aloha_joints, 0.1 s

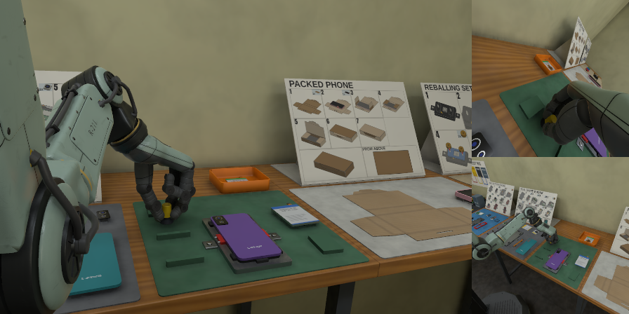R joints -34 8 100 -33 -87 52, 564 196 27, 2 -5 -100, 91 -41 4, 7, tips 19 44 148, 31 69 149, 9 71 150, -13 52 67. Torso joints 685. Camera 1 -201 328, 88 40 -27, 42 -90 5
[-0.587, 0.146, 1.746, -0.584, -1.521, 0.915, 0.06, 0.019, 0.044, 0.148, 0.031, 0.069, 0.149, 0.009, 0.071, 0.150, -0.013, 0.052, 0.067, 0.685]

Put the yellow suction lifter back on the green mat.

[-0.589, 0.144, 1.736, -0.586, -1.511, 0.922, 0.00, 0.023, 0.066, 0.139, 0.028, 0.056, 0.144, 0.008, 0.062, 0.146, -0.013, 0.052, 0.067, 0.685]
